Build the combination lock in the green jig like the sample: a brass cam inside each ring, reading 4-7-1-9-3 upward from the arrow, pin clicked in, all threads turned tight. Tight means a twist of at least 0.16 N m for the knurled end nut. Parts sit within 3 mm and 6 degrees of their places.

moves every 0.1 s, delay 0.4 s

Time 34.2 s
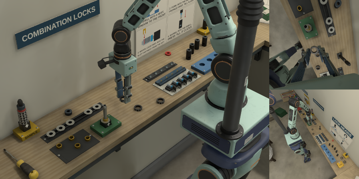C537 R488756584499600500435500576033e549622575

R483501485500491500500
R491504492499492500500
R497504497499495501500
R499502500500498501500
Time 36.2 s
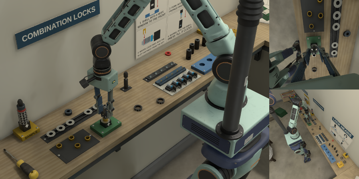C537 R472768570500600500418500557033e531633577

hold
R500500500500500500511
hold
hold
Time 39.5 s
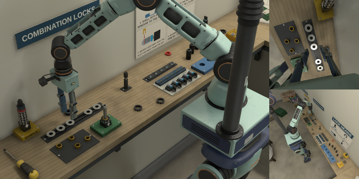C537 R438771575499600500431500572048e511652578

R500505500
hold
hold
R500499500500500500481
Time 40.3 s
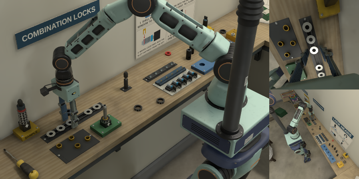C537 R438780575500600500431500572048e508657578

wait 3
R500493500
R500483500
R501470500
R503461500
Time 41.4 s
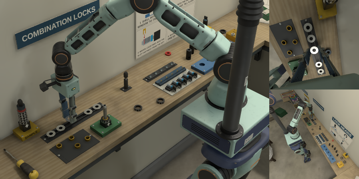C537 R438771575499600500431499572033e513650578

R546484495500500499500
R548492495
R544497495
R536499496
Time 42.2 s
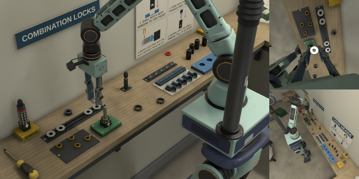C537 R468750571499600500431499572033e540626573

hold
hold
hold
R500504500
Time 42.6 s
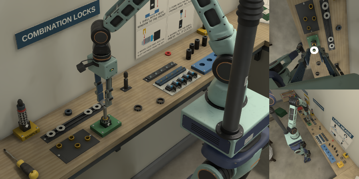C537 R472752570500600500431500572033e541625573

R499508499
R499509499
R499508500
R500511500
R501515500
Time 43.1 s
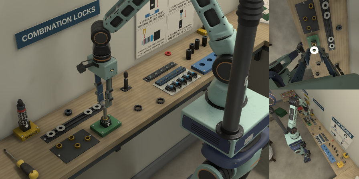C537 R473753570500600500431500572033e540626573

R500517500
R500518500
R500519500
R500518500
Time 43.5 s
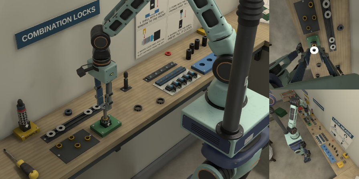C537 R472758570500600500431500572033e537628574

R500514500
R500510500
R500506500
R500503500
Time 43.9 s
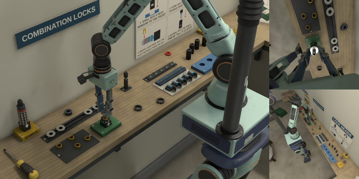C537 R472766570500600500431500572033e532631575

hold
R500500500500500500511
hold
hold
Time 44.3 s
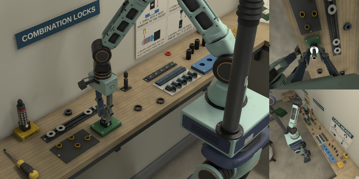C537 R472770570500600500431500572033e530633575

hold
hold
hold
R500489500
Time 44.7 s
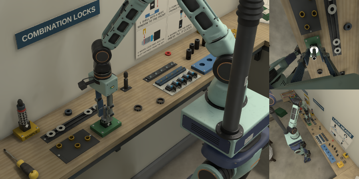C537 R472770570500600500431500572044e530633575

R500476500500500500491
R500465500
R497462499500501500500
R487469493
R477480487500502499500
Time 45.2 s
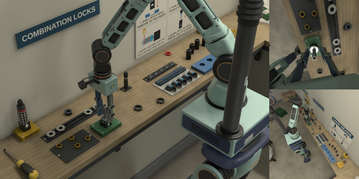C537 R472767570500600500431500572044e533630575

R468491481
R464499479500501500500
R462503478500501500500
R463506479500502500500
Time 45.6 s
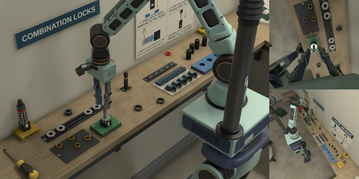C537 R469752568499600500432499573035e537627572

R466514481
R471522484500501501500
R479530488500501501500
R487532493500502501500
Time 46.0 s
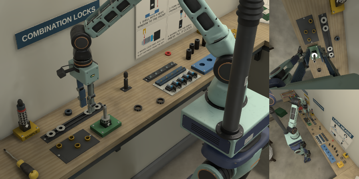C537 R453752560501600500433500574035e525635570

R494525497
R498516499500501501500
R500509500500502501500
R500504500
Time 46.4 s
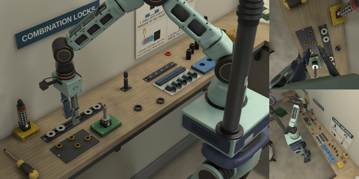C537 R442762553501600500435500576035e514646567

R500501500
hold
hold
R500514500
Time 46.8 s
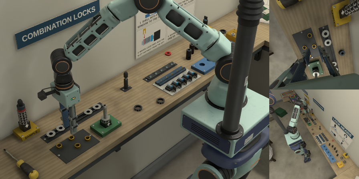C537 R441769553500600500437500578035e512648567

R501527500
R500528500
R500518500
R500509500
R500504500
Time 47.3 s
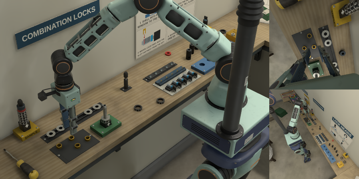C537 R441773553500600500437500578035e510651567

R500502500
hold
hold
R500500500500500500482
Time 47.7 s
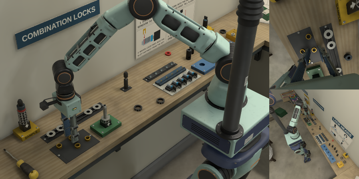C537 R441780553500600500437500578035e508654567

hold
hold
hold
hold
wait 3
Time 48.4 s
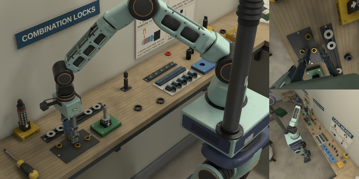C537 R441780553500600500437500578035e508654567

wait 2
R500492500
R500482500
R501470500
R503461502500499500500
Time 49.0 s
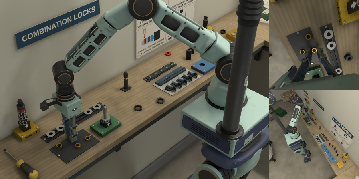C537 R441780553500600500437500578020e508654567

R509455506500498500500
R518455510
R529462516500498499500
R537472521500498499500
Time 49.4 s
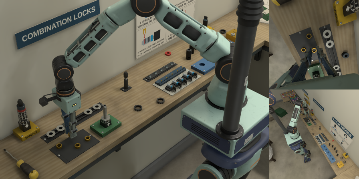C537 R441771553500600500437499577020e513647567

R542484524500498499500
R543492525500498499500
R539497523
R531499518500499499500
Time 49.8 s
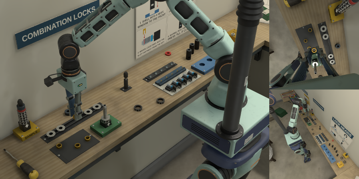C537 R451753558499600500434499575020e527634570

R519502511500498499500
R510504506500498499500
R504504502
R501503501500499500500
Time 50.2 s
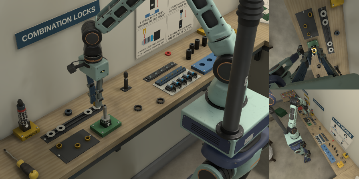C537 R469750568499600500433499574020e540625572

R500501500500499500500
hold
R499500500
hold
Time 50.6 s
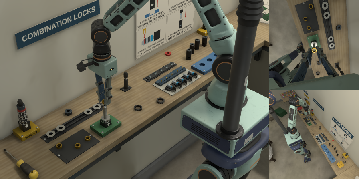C537 R473751570500600500431500572020e541625573

R500501500
R500503500
R500506500
R500507500
R500508500
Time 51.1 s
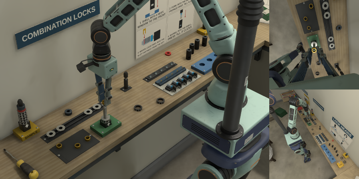C537 R472751571500600500431500572020e541625573

R500511500
R500515500
R500517500
R500518500
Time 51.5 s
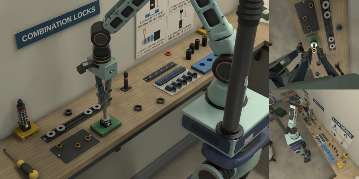C537 R473754571500600500431500572020e539626573

R501519500
R500518500
R500515500
R500511500
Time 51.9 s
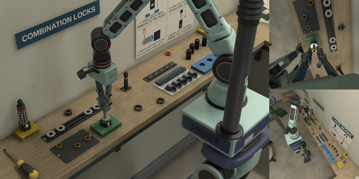C537 R472760571500600500431500572020e535629575

R500507500
hold
R500500500
R500500500500500500511
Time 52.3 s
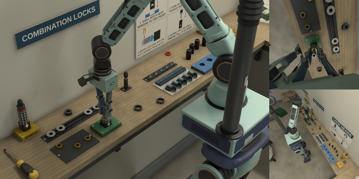C537 R473768571500600500431500572020e531632575

hold
hold
hold
hold
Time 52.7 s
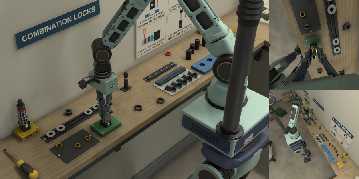C537 R473769571500600500431500572020e531632575

hold
R500488500
R500475500500500500517
R501463501500503500500
R504458503500505500500
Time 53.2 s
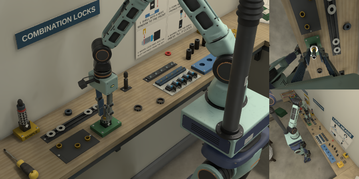C537 R473769571500600500431500572031e531632575

R515462513500506500500
R528472524500506499500
R537483532500507499500
R540494534500506500500
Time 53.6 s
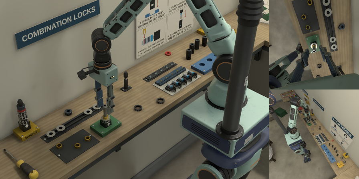C537 R473754571499600500434500575048e540626573

R540505535500506500500
R538515533500506499500
R533528529500507499500
R526538523500507499500
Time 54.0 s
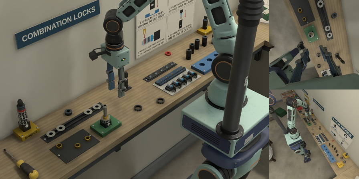C537 R488746584499600500441499581048e555619572

R516540514500506499500
R508535506500506500500
R503526502501506500500
R501517501501506500500
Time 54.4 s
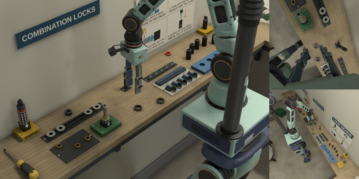C537 R502757596499600500449500586048e556620576

R500509500501505500500
R500504500
hold
hold
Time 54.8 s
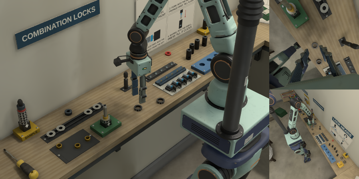C537 R505769598500600500457500590048e549624582

hold
R499514501
R498526502
R498526502
R500518500
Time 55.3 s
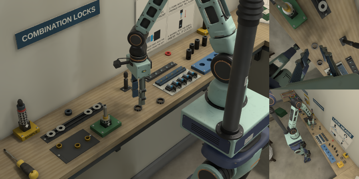C537 R505770598500600500459500591048e548625582

R501510500
hold
R500501500
R500500500500500500481
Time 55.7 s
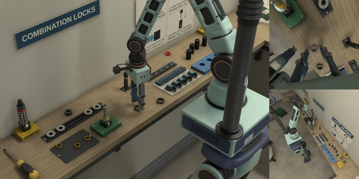C537 R504779599500600500459500591048e540630586

hold
hold
hold
hold
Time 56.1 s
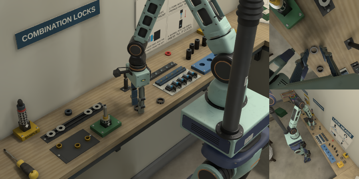C537 R504781599500600500459500591048e539631587

hold
hold
hold
R500492500
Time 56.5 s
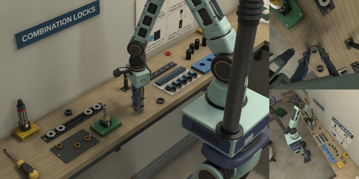C537 R504781599500600500459500591033e539631587

R500483499
R500471499500495500500
R499462499500490500500
R494457495499488500500
R488458489499487500500
R480463483500487499500
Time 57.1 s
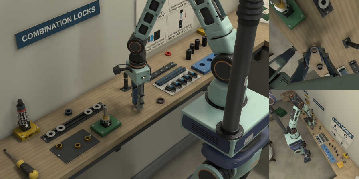C537 R504774598500600501456499590033e545627584

R474470477500487499500
R469479472500487500500
R466487470500488500500
R464493468499488500500
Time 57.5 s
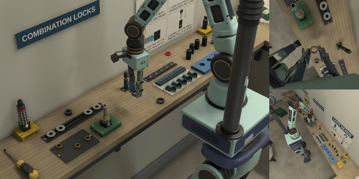C537 R499756594500600500441499580033e555620577

R465498469499487500500
R469500472500487501500
R474500476500488501500
R483502484499490501500
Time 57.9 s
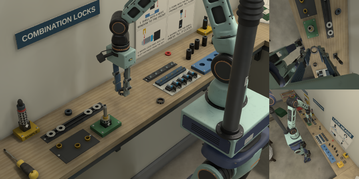C537 R485750581501600500427500568033e551621575

R491504492499492501500
R496504498
R499502499500498500500
hold
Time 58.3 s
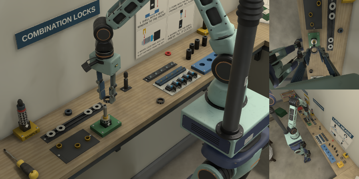C537 R474750571500600500416500554033e543625575

R500500500
hold
hold
R500503500
